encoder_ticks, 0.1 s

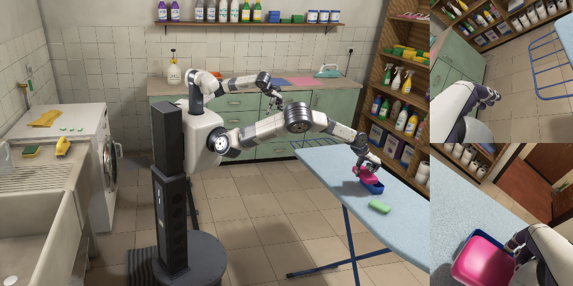R joints -29 133 -9 77 130 -28 18, 578 -612 966, 1 -1 -100, 89 -45 1, 36, tips 15 11 124, 15 82 125, 6 44 63, -10 42 56, -22 42 51. L joints 103 14 -75 87 66 -97 68, 589 -15 1079, 0 0 -100, -100 0 0, 96, tips 15 12 123, 21 -106 124, 4 -106 125, -13 -107 122, -28 -104 102. Torso joints 591. Base. Camera -719 -1156 1731, 54 71 -46, 80 -60 2
1719,3564,1941,2924,3527,1733,2256,36,15,11,124,15,82,125,6,44,63,-10,42,56,-22,42,51,3216,2210,1194,3040,2798,948,2826,96,15,12,123,21,-106,124,4,-106,125,-13,-107,122,-28,-104,102,591,0,0,2048

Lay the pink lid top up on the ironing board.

1804,3587,1839,3061,3466,1806,2338,21,15,24,123,16,70,124,6,44,63,-10,42,56,-21,41,52,3215,2209,1193,3039,2797,948,2827,96,15,12,123,21,-106,124,4,-106,125,-13,-107,122,-28,-104,102,592,0,0,2048
